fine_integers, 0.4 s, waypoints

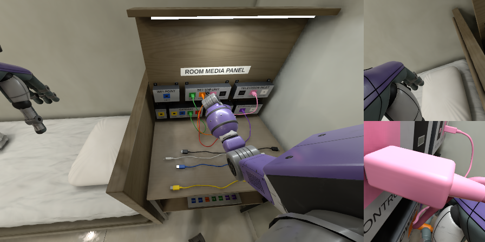R 524 -501 861, 38 -17 -91, -38 -93 2, 0, tips 15 36 106, 18 55 109, 6 45 63, -10 43 56. L 467 153 1187, 0 0 -100, -100 0 0, 96, tips 15 12 123, 21 -106 124, 4 -106 125, -13 -107 122. Base. Head -27 46. Camera 129 -36 1376, 62 -31 -72, -45 -89 0
52352,-50106,86083,29200,-5620,6335,0,1512,3588,10638,1841,5543,10934,630,4476,6267,-1002,4313,5574,46705,15268,118748,22212,-22212,49,9600,1507,1201,12308,2107,-10567,12423,400,-10621,12530,-1251,-10690,12154,0,0,0,-4670,7987

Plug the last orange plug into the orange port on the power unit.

53156,-50288,86483,29197,-5572,6409,57,2103,5920,9054,2458,3220,9105,628,4475,6278,-1000,4396,5490,46912,15254,118817,22217,-22199,-3,9600,1507,1201,12308,2107,-10567,12423,400,-10621,12529,-1251,-10690,12154,1,19,7,-4668,7986
